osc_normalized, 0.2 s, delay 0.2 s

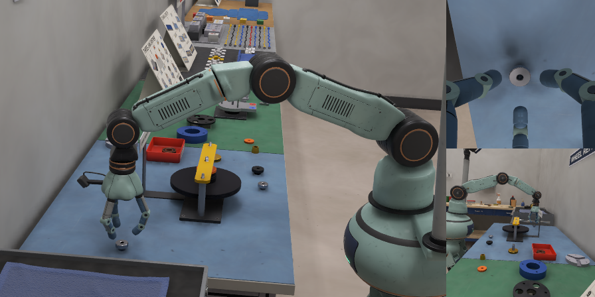R 642 152 917, 1 0 -100, -45 -89 0, 48, tips 0 -32 147, 28 16 147, -28 16 147. Base. Camera 350 1487 1648, 5 -93 -36, -100 -7 6

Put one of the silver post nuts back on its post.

[-0.007, -0.005, -0.060, 0.000, 0.000, 0.000, 0.51, 0.000, 0.022, -0.006, -0.025, -0.016, -0.010, 0.025, -0.012, -0.009, 0.000, 0.000, 0.000]
